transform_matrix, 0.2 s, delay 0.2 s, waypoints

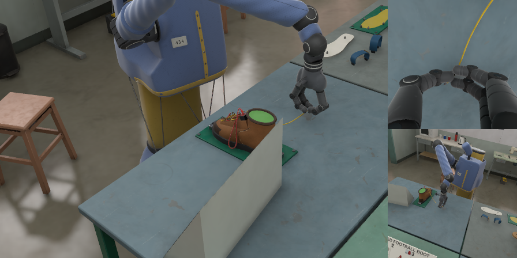R 783 134 846, -2 -2 -100, -98 -21 2, 0, tips 0 -8 159, 15 10 159, -15 7 161. Base. Camera 1943 -878 1911, -73 35 -59, 49 87 -9
matrix: 0.210 -0.978 -0.017 0.783 -0.977 -0.210 -0.025 0.134 0.021 0.021 -1.000 0.846; gripper: 0.000; thumb: 0.000 -0.008 0.159; index: 0.015 0.010 0.159; middle: -0.015 0.007 0.161
base: 0.000 0.000 0.000

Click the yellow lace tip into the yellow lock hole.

matrix: -0.185 -0.983 -0.002 0.768 -0.962 0.181 0.203 0.086 -0.199 0.040 -0.979 0.927; gripper: 0.001; thumb: 0.000 -0.005 0.157; middle: -0.015 0.003 0.159
